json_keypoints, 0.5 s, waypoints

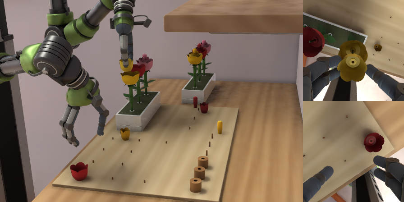R 353 -244 107, 0 1 -100, -56 -83 -1, 65, tips 0 -42 145, 12 40 147, -12 41 146. L 370 59 235, 1 0 -100, 24 -97 0, 37, tips 0 27 145, 12 -28 146, -12 -28 147. Base. Camera 798 -1203 546, -25 91 -32, 97 25 -4
{"right": {"points": [353.8, -245.3, 227.5, 377.1, -208.7, 107.8, 329.7, -279.6, 107.2], "thumb": [0.0, -41.8, 145.1], "index": [11.5, 40.3, 146.5], "middle": [-11.5, 40.8, 146.4]}, "left": {"points": [369.7, 59.0, 355.4, 377.2, 31.5, 235.4, 363.6, 87.0, 235.4], "thumb": [0.0, 26.6, 145.2], "index": [11.5, -27.6, 146.3], "middle": [-11.5, -27.7, 146.8]}, "base": [0.0, 0.0, 0.000]}

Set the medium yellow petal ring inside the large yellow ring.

{"right": {"points": [350.1, -305.6, 189.0, 373.9, -270.4, 69.0, 324.8, -340.4, 69.1], "thumb": [0.0, -41.6, 145.1], "index": [11.5, 41.4, 146.5], "middle": [-11.5, 41.2, 146.4]}, "left": {"points": [366.9, 57.1, 351.8, 372.5, 36.6, 231.8, 362.3, 77.6, 231.7], "thumb": [0.0, 22.7, 144.2], "index": [11.5, -25.2, 145.8], "middle": [-11.5, -23.5, 146.1]}, "base": [-0.1, 0.1, 0.000]}
